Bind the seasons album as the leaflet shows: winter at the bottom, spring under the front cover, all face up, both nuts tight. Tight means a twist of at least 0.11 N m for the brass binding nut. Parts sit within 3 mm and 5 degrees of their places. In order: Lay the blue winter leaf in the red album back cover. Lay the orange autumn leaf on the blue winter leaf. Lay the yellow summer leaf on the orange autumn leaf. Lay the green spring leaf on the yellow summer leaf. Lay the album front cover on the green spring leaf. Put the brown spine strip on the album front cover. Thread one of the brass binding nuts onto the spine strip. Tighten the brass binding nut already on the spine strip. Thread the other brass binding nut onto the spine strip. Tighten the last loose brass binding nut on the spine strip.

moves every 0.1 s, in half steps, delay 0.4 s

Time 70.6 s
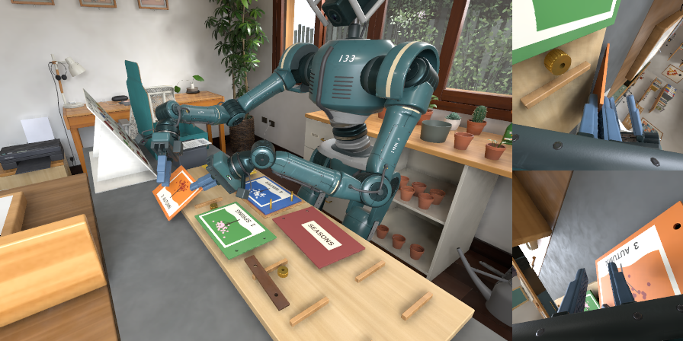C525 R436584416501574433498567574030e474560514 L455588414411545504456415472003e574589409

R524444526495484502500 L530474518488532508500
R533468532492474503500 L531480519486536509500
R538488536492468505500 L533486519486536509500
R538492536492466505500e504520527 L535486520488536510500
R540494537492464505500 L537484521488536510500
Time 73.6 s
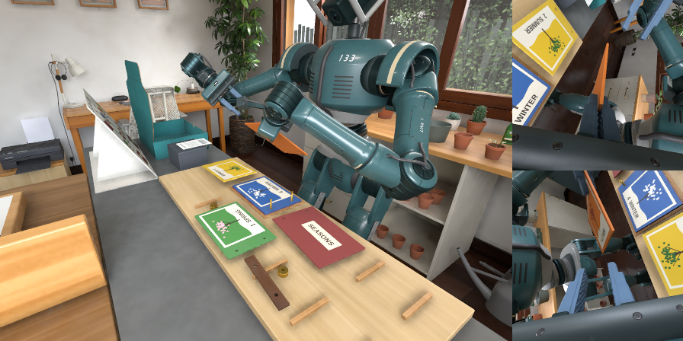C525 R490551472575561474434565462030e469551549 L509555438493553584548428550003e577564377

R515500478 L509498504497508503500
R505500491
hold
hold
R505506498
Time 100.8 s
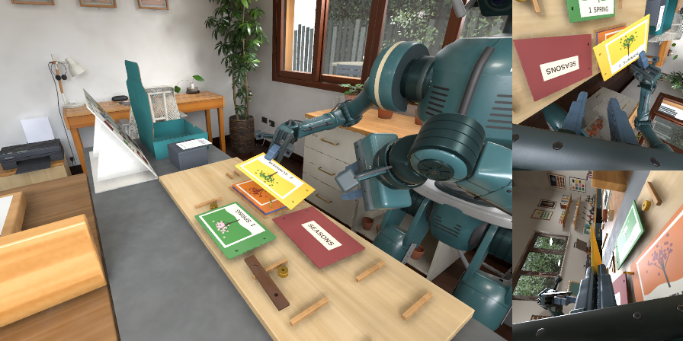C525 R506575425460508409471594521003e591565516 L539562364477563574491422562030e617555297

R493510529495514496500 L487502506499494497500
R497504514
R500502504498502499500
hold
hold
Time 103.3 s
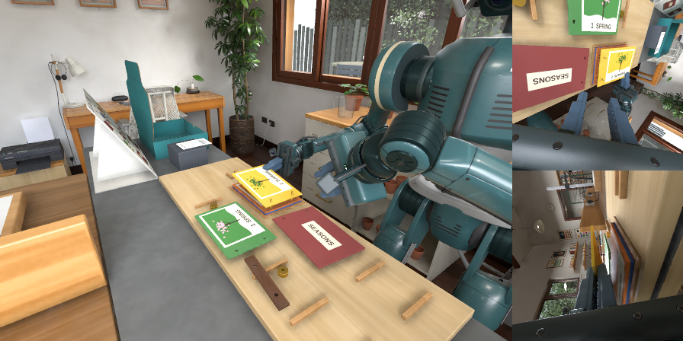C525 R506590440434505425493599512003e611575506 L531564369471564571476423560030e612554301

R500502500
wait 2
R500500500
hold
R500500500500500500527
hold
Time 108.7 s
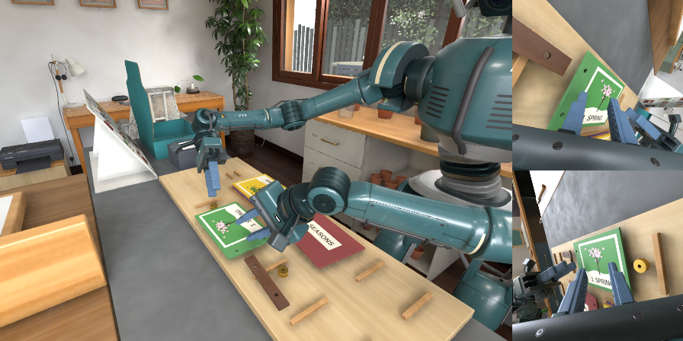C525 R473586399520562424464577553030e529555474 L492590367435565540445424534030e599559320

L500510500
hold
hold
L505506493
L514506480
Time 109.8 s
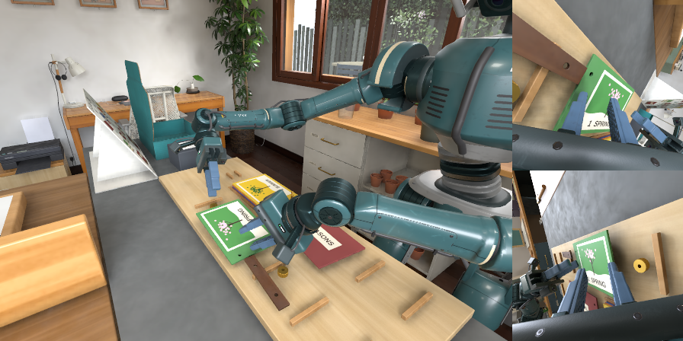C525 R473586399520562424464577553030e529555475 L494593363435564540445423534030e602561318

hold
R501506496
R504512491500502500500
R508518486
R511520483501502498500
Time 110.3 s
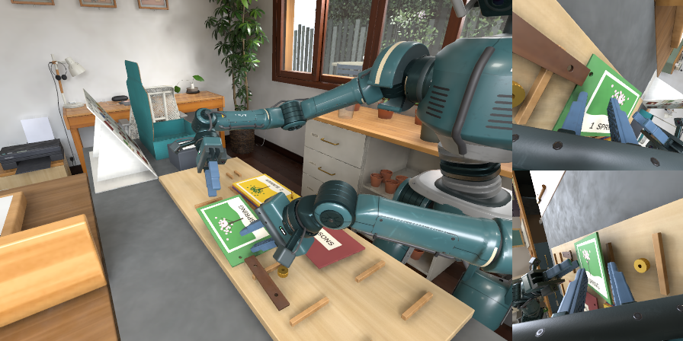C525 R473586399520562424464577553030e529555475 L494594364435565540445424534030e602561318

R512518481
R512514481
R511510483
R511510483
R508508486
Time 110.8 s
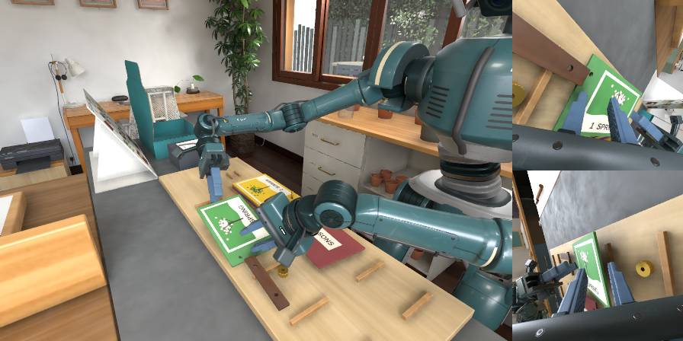C525 R476590395519562424466577554030e529558474 L494594364435565540445424534030e602561318

R505506491
R504502495
hold
R500500500
hold
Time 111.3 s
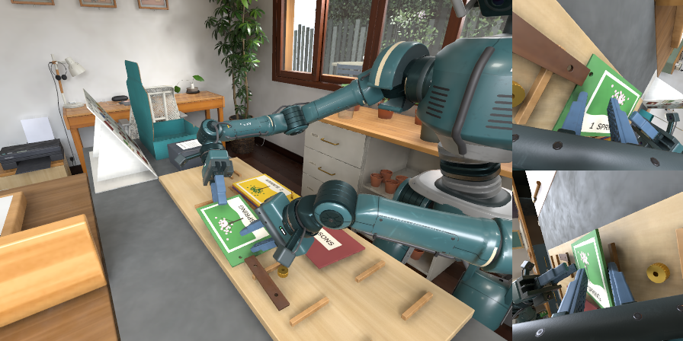C525 R478592391519562424466577554030e530559473 L494594364435565540445424534030e602561318

R499500502500500500470
hold
hold
hold
hold
hold
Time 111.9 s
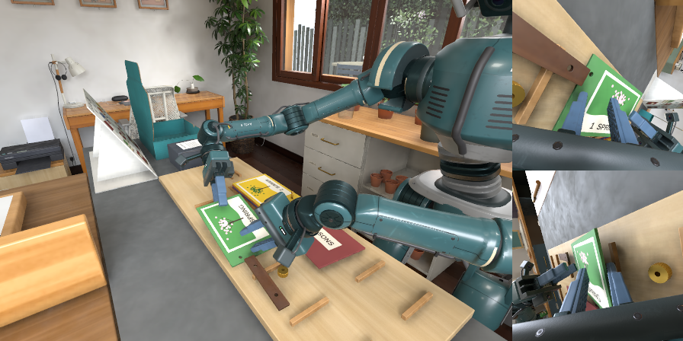C525 R478592391519562424466577554018e530559473 L494594364435565540445424534030e602561318

R498506499 L500502500
R501490498500500500500 L508494497
R501470498493500497500 L517480489
R501442498488500493500 L531460482
R501422503485500490500 L541446477
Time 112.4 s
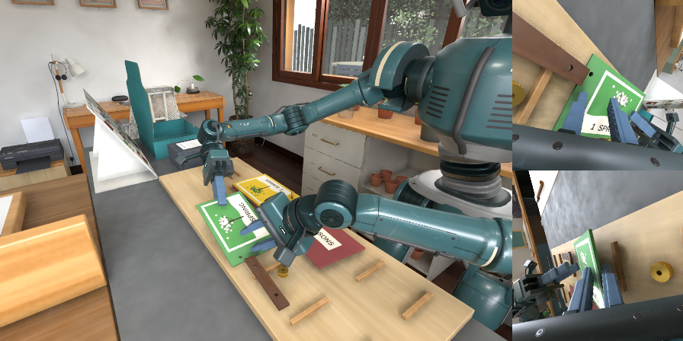C525 R478591391520560423467578552013e530559473 L494594364435565540445424534029e602561318

R503420514488500491500 L550450483500502500500
R508432529491500495500 L555460495500506500500
R517466556491500495500 L563472515502512501500
R522500583488500493500 L570480529502514501500
R527520598486498492500 L572486536500516500500
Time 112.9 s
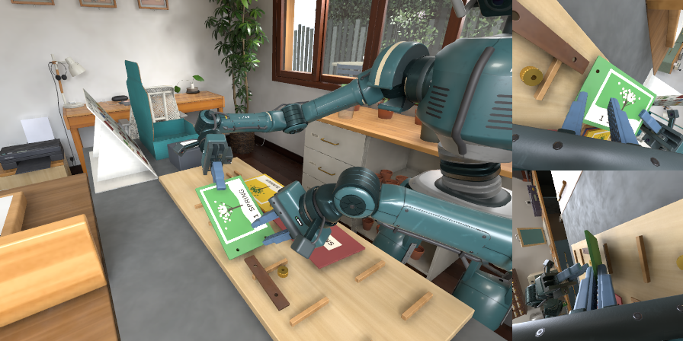C525 R479575391524548416474587542003e529557475 L503584359435564540445424534030e608560309

R529524603485498490500 L574486537500516500500
R530526601485498490500e544506558 L574488537501516498500
R529526603485500490500 L576488536501518498500
R527526602485498490500 L574486537500518500500
R525524597486498491500 L568488535500516500500
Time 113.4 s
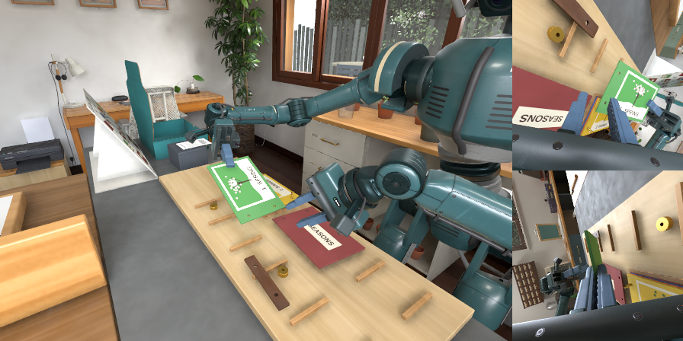C525 R485574412527537411479592532003e538556491 L521578366440564548450423540030e617561302

R520518572490498494500 L551492524500512500500
R514514548493500495500 L535494515500508500500
R508508524 L516496508
hold
R499502502498500499500
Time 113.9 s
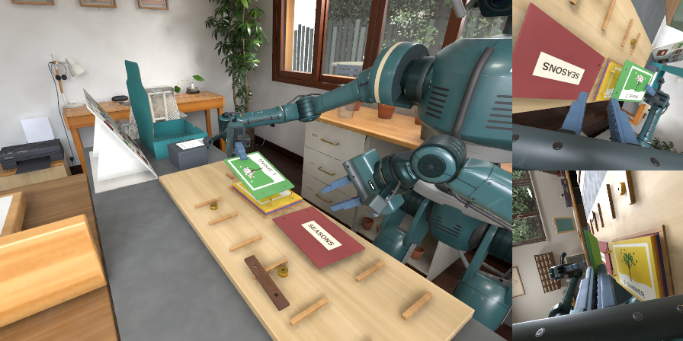C525 R492579437530524408486597521003e547556503 L539575375447564556456423546030e623563298

L500500500
hold
hold
R505500493
R509502486
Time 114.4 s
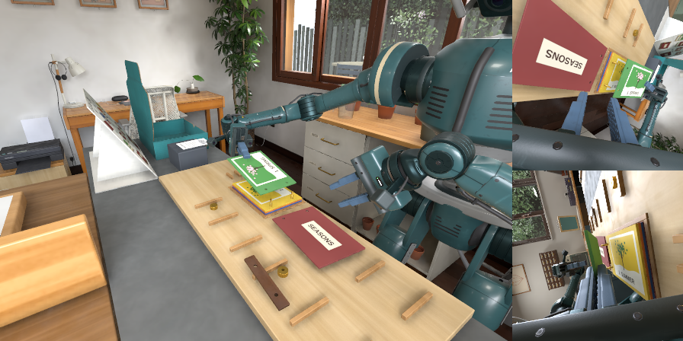C525 R492581440530522407488597519003e548556503 L541574376448564557457423547030e624563298

R512502479
R516502476501502498500
R512506479
R509510486
R505512493
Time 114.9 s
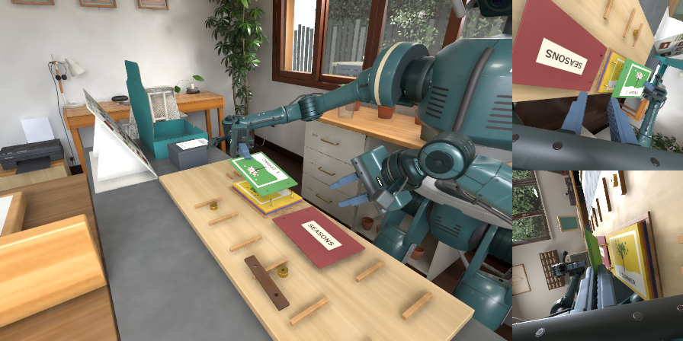C525 R494581438530522407488597519003e549556504 L541574376448564557457423547030e624563298

R501514498
R498516499
R500518500
R500516500
R500512500
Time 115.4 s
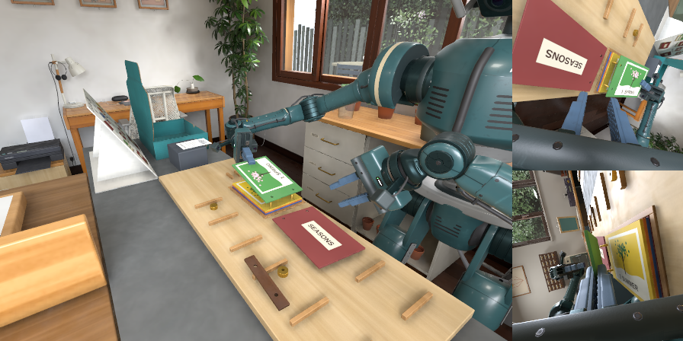C525 R496584434530522407488597519003e551557505 L541574376448564557457423547030e624563298

hold
hold
hold
R500500500500500500527
hold
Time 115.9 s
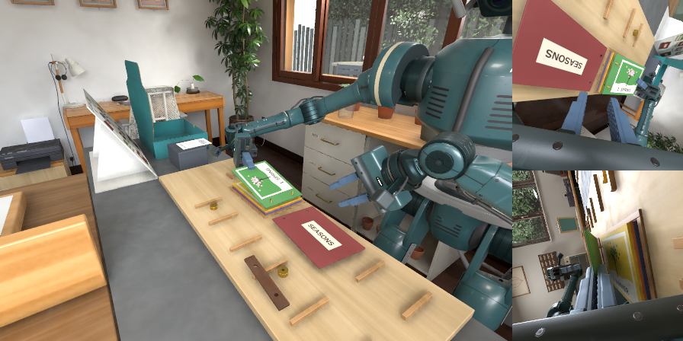C525 R496587435529522407489597519003e551559503 L541574376448564557457423547030e624563298

hold
hold
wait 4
R500502500503500503500 L501502498
R503504499509500505500 L501504496
R502506501517500511500 L505506493499502502500
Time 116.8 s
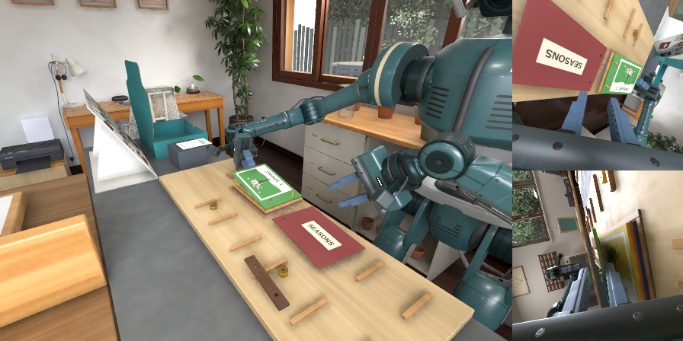C525 R496587435529522407489597519030e551559503 L541574376448564557457423547030e624563298

R502510501526500516500 L506508490
R500512500531500520500 L508510486497502501500
R499514502532500523500 L508510486497502503500e515494489
R499514504530500522500 L507510488
R500512506527500519500 L505510487499502504500
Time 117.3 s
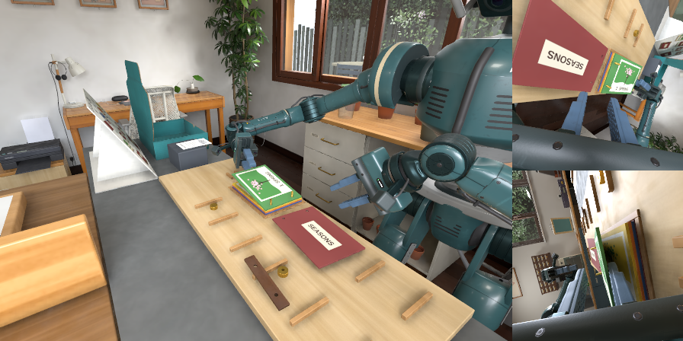C525 R496588435528532409483595528030e551555506 L542575375448564557458423548030e626563297

R496508509520500514500 L505510487
R494504517510500506500 L505510487497500501500
R490500522504500501500 L505510487497500503500
R486496525 L506510490
R492482516 L506508490499502502500
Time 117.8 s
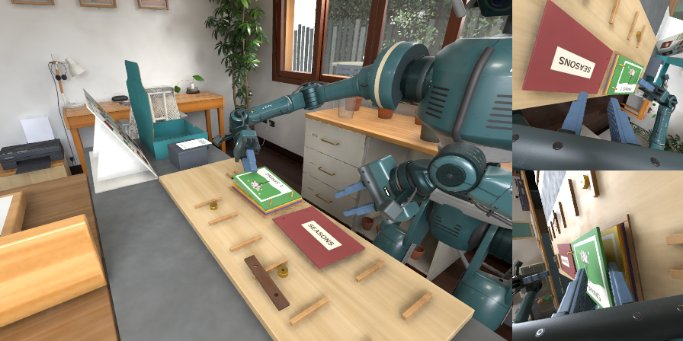C525 R496591435520559422466579551030e551544511 L544578371447563556461423550030e630563295

R503464497503498499500 L507508488499502502500
R520458469503496497500 L508508486499502504500
R538464440504494495500 L507506488499502504500
R552480419505490493500 L506508485497502503500
R558490409505488493500 L506508485
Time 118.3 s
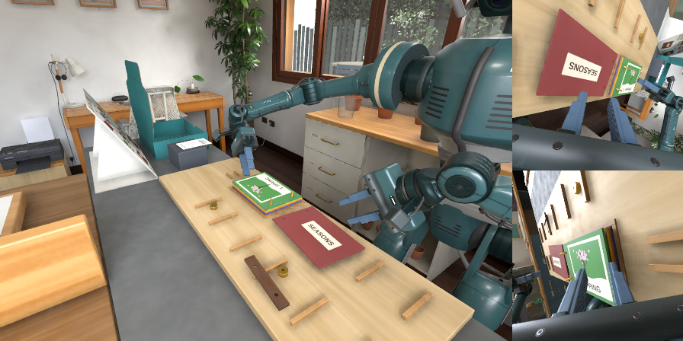C525 R494589440519562424465577553030e550540512 L545580368446563556463423552030e634563293

R559498407503490493500 L507510488499502502500
R560500405503490493500 L507510488499502504500
R560500405505488493500 L505510487
R560500405505488493500 L505510487497500501500
R558508411505490493500 L505512487497500501500
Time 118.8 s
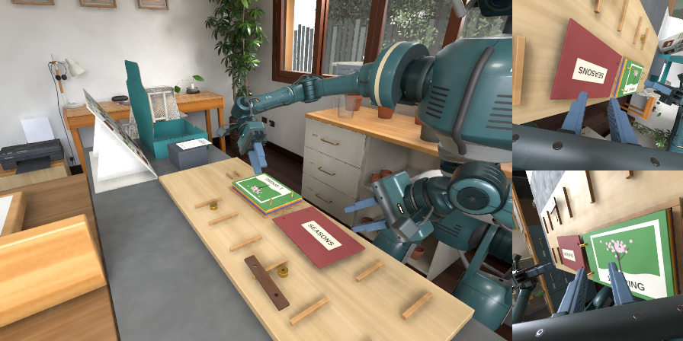C525 R504583424527564428464576554030e548541510 L547582365445563555465423553030e637563292

R552522419505492493500 L506512490499502504500
R541530438502494494500 L504510491
R526534461501496496500 L503508493
R512526481 L501504496497500501500
R503514493
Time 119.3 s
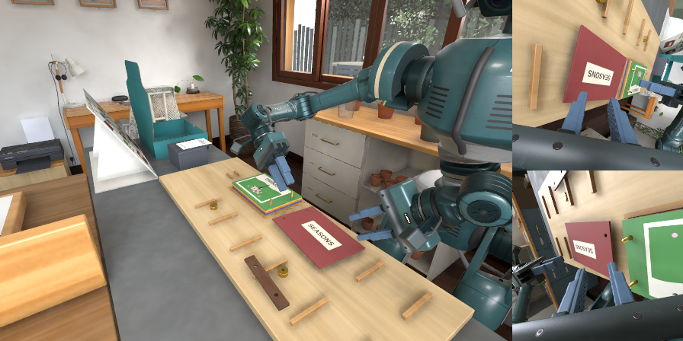C525 R522584397539564434464576554030e540558493 L549585361445563555468423555030e642563291

R501504498500500500500
hold
R500500500
hold
hold
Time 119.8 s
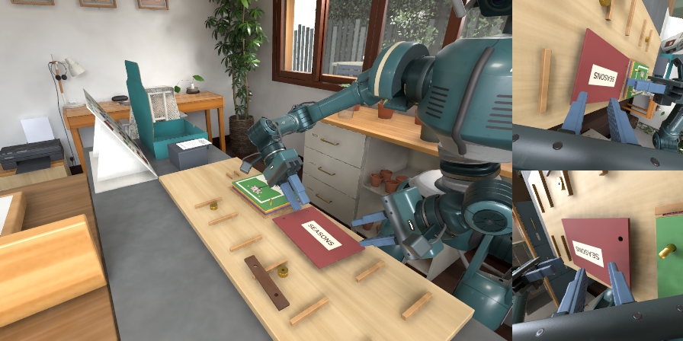C525 R527590389542564436465577554030e540562489 L549587360444562554469423556030e643563290

R497506501
R496512500
R494514500
R494512500
R497508501
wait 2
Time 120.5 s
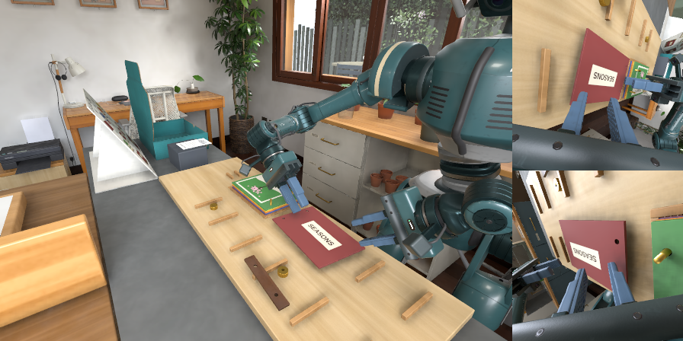C525 R526592389542564436465577554030e540563488 L549587360444562554469423556030e643563290

R497502507
R490502520
R489504524
hold
hold
R501502498
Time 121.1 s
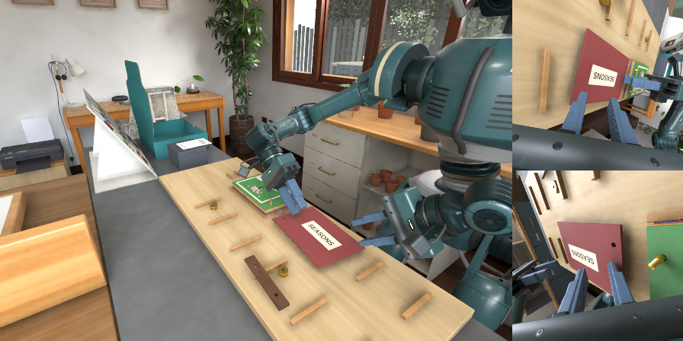C525 R525593390542564436465577554030e540562489 L549587360444562554469423556030e643563290

R501504498
hold
hold
hold
L497508501
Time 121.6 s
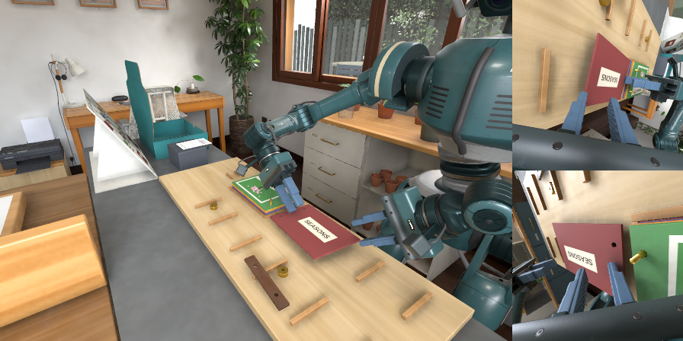C525 R524594392542564436465577554030e540562490 L549587360444562554469423556030e643563290

L494514504
L490522509501500498500
L489522513
L488518515
L489514517
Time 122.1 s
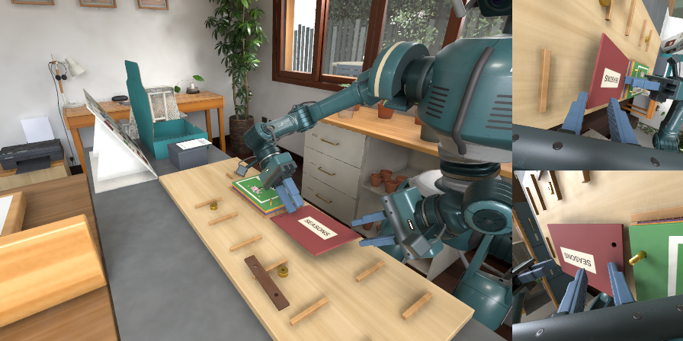C525 R524594392542564436465577554030e540562490 L549588360444562554469423556030e643564291

L490512520
L490510520
L492508514
L496504511
hold
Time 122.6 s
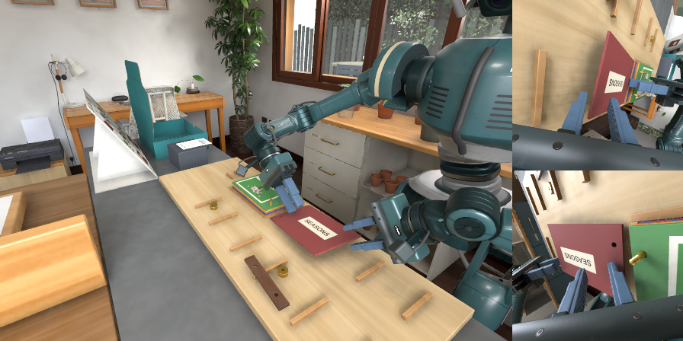C525 R524594392542564436465577554030e540562490 L546592364444563555469423556030e639567294

hold
L498500499
hold
L500500500502500501470
hold
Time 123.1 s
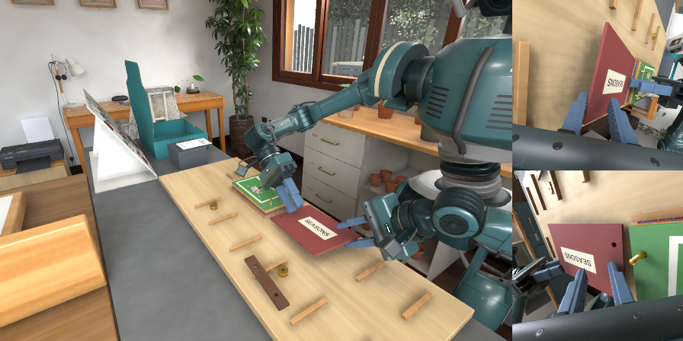C525 R524594392542564436465577554030e540562490 L544594367444563555469423556030e637568296

hold
R500500500
hold
hold
R497496501 L501506498
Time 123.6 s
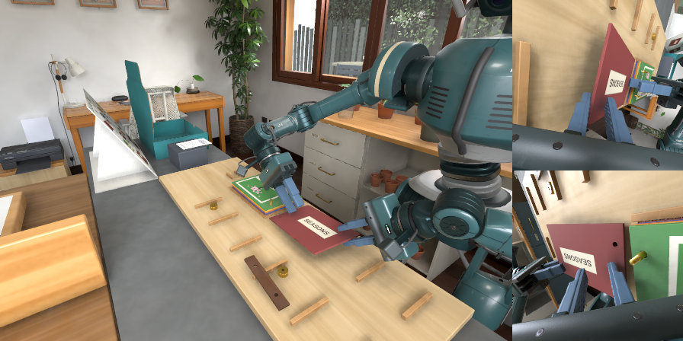C525 R524594392542564436465577554030e540562490 L544594367444562555469423555017e638568296

R491480514 L501492498498500499500
R484458526 L500472500504500501500
R477436538499498502500 L499446502509500504500e498482489
R476426540497494501500 L499424502513500505500
R492434527492486503500 L500414500511502504500
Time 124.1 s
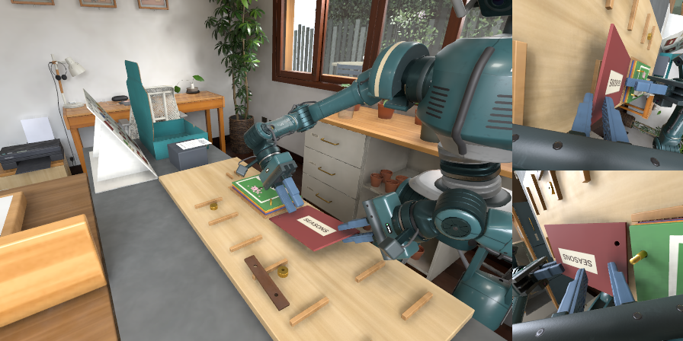C525 R524593393542564436465577554030e540562490 L544592367443560557470421554015e638569295

R510446506487476506500 L504418500507504505500
R523454491484470509500 L510428497502512507500
R527460487484468509500 L519454495496520509500
R529462485484468509500 L526472493493528512500
R529462485484468509500 L530484494492532514500
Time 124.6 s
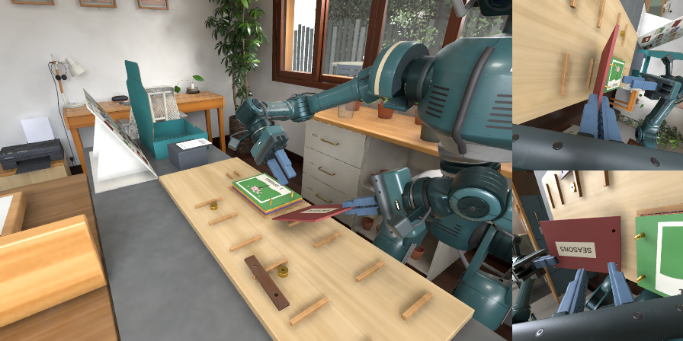C525 R520576400546562437458578546030e539554494 L544572368441549564476414544003e638564292

R529462485483466511500 L533488493492534516500
R527462487481466510500 L533488491494534517500
R527460487482466508500 L533488491494534515500
R528462487484468509500 L533490491492534514500
R528462487483468511500 L531490491492534516500
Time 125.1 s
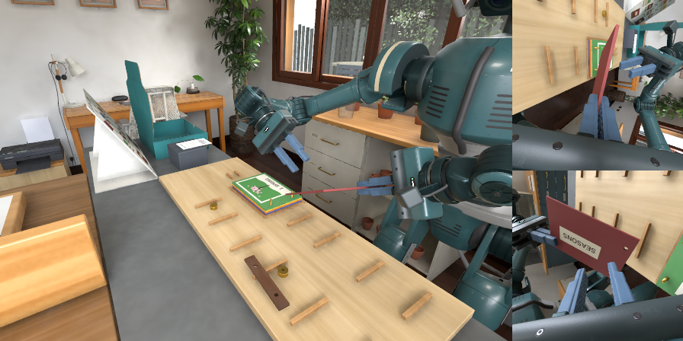C525 R528565397559557443441579518030e535556486 L551564366453547574498415553003e640560289

R527462487481468510500 L531490491492534516500
R527462487482468508500 L531490491492532516500
R527462487484466509500 L531490491492532516500
R529464485484468509500e478480464 L534490489492534514500
R532468478484472509500e477470472 L534490489492534514500
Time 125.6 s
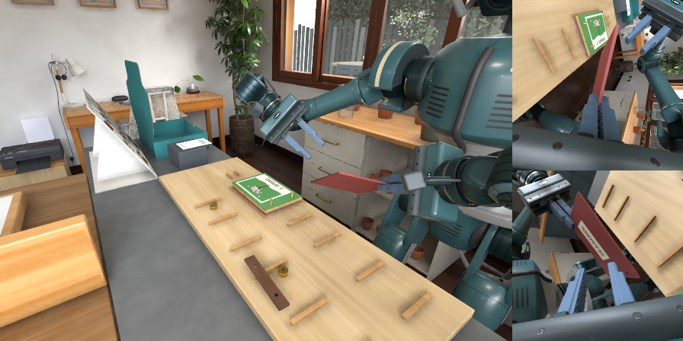C525 R535555393570555454433573486030e530557476 L560561364471547583527421555003e641559288

R540478457489480506500e479474464 L532490489492534514500
R548488435495490502500 L530490490492532514500
R544496435 L524494492494524510500
R535498449500500500500 L517496494495516507500
R519500473 L508496497499508504500
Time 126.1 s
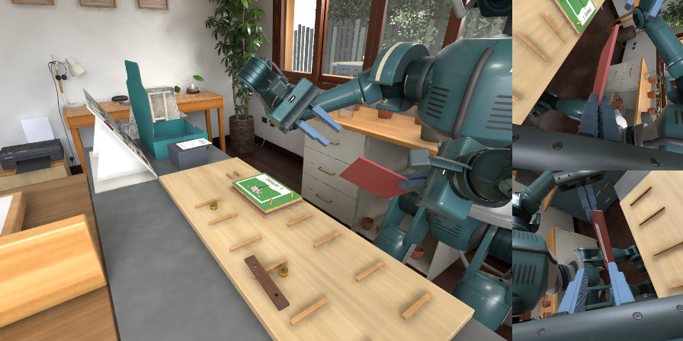C525 R542546388576554465435565460030e526554468 L568559361488551585551429549003e640558288

R507500488 L503498499
hold
L500500500500500500500
L500500500
hold
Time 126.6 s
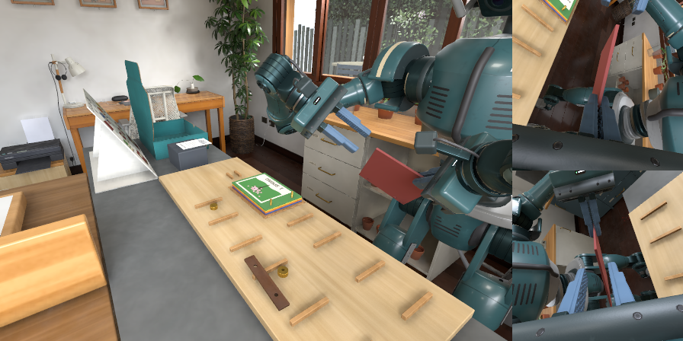C525 R551545376577554467436564458030e523553456 L572557360498554584564436542003e638556288

hold
R506504496
R512508492502498501500
R520514486503496503500
R525518484503496503500
R527520485
R526520488
R520514493
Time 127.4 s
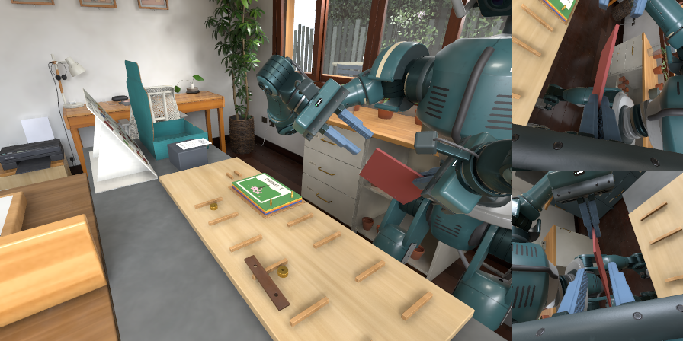C525 R552546375577555467436564458030e524553456 L572558360498554584564436543003e638556288

R515510495
hold
R503502499
hold
hold
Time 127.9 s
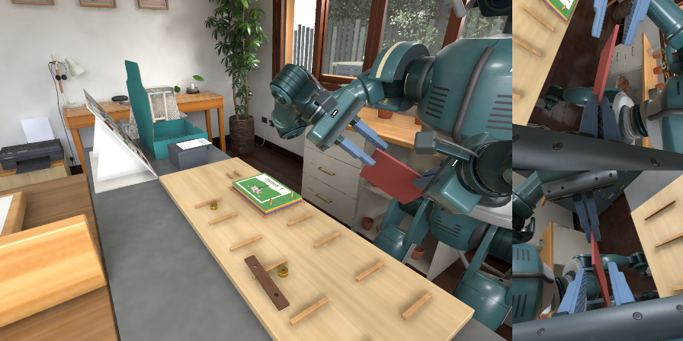C525 R559551371577556469436564457030e525556453 L572558360498554584564436542003e638556288

R500500500500500500470
hold
hold
hold
hold
hold
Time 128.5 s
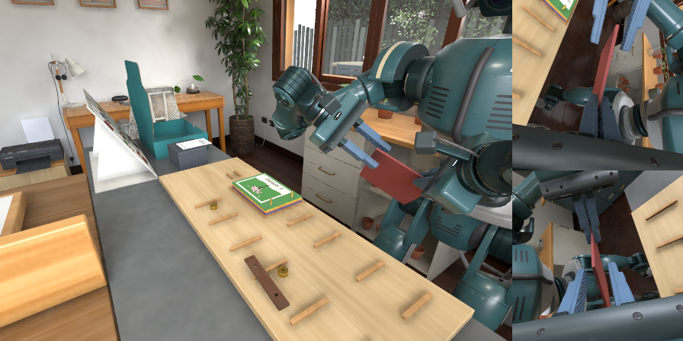C525 R559552371577556469436564457023e525556453 L572558360498554584564436543003e638556288

hold
hold
L500500500500502500527
hold
hold
hold
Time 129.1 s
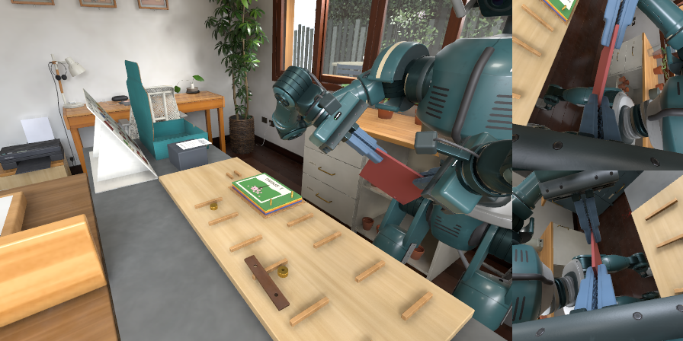C525 R559552371577556469436564457003e525556453 L572558360498554584564436543003e638556288

hold
hold
L500498496
L500492489
R500498500 L500484477
